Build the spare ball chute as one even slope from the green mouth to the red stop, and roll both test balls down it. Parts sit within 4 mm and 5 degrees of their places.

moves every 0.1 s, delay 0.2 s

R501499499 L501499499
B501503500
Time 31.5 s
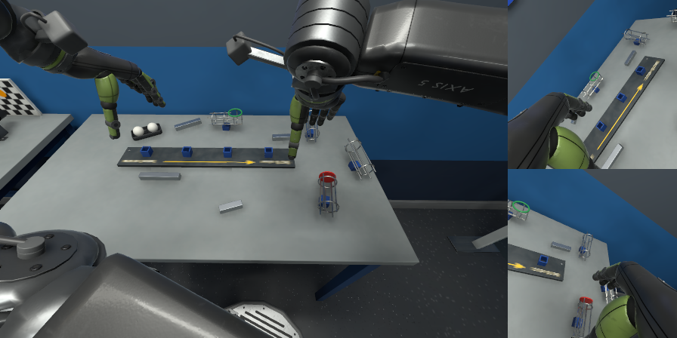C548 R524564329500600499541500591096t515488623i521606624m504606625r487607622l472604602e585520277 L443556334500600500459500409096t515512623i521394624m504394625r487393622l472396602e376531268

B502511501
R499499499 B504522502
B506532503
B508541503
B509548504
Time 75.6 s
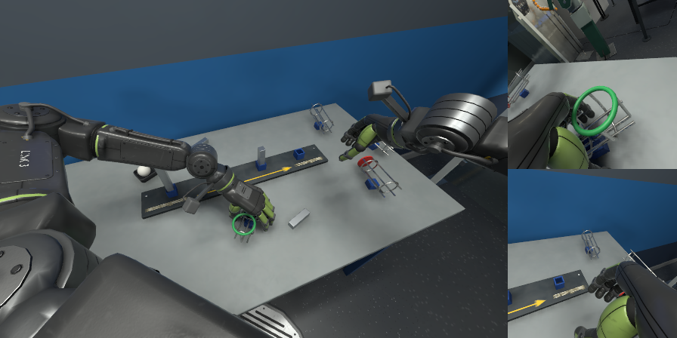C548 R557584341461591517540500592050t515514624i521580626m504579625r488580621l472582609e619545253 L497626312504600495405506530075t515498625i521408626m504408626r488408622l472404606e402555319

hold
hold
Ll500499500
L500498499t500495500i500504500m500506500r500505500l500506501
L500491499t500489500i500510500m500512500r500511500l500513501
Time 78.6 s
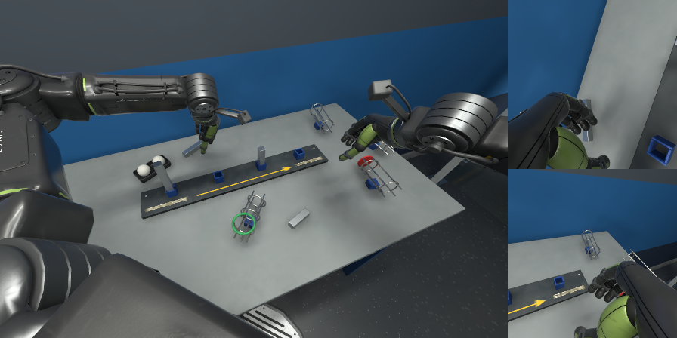C548 R557584341461591517540500592050t515514624i521580626m504579625r488580621l472582609e619545253 L462603368467593484494482402045t515483625i521423625m504423625r488423622l473420609e405541320

L482507527503474508500
L482508527503473507500e529504515
L483510527504473507500e534505516
L483511526504474508500
L484515524503475508500
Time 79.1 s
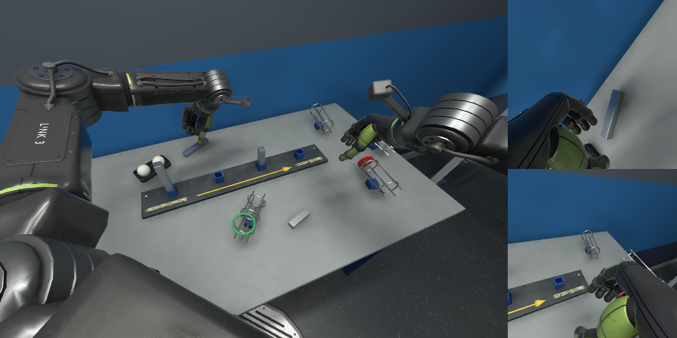C548 R557584341461591517540500592050t515514624i521580626m504579625r488580621l472582609e619545253 L452607383466590471545488412045t515483625i521423625m504423625r488423622l473420609e419543328

L486518520503476507500
L492519512503484505500
L496517504502492503500
L498510500501497501500
hold
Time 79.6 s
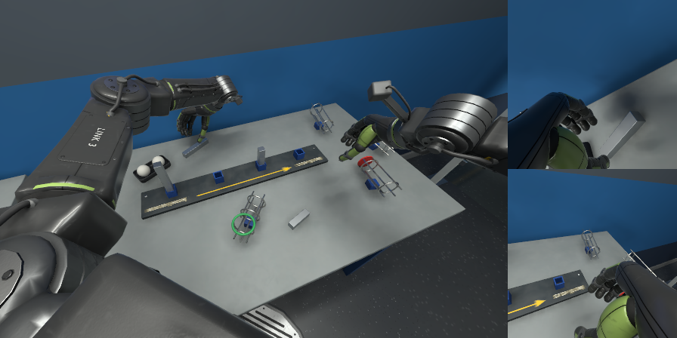C548 R557584341461591517540500592050t515514624i521580626m504579625r488580621l472582609e619545253 L446617394469587462577499436045t515483625i521423625m504423625r488423622l473420609e437551334

L501499498
hold
L501500499t500495500i500504500m500505500r500505500l500504500
L500505499
L500512498t500495500i500504500m500505500r500505500l500504500
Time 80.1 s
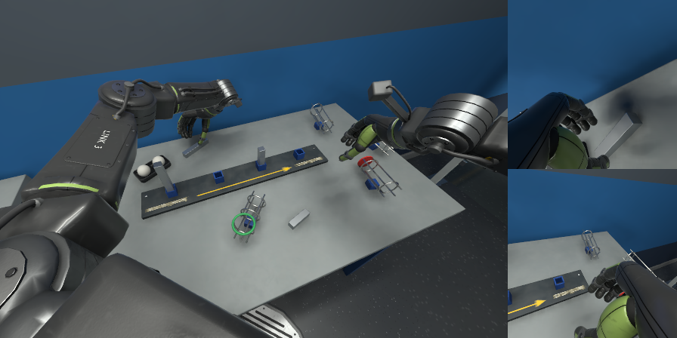C548 R557584341461591517540499592050t515514624i521580626m504579625r488580621l472582609e619545253 L446619394470587462578500437044t515483625i521423625m504423625r488423622l473420609e439553335

L500516498500501500500t500495500i500504500m500505500r500505500l500504500
L500516499t500496500i500504500m500505500r500505500l500505500
L499513499t500496500i500504500m500505500r500505500
L500508498t500495500i500504500m500505500r500506500l500505500
L500503498t500495500i500504500m500505500r500505500l500505500
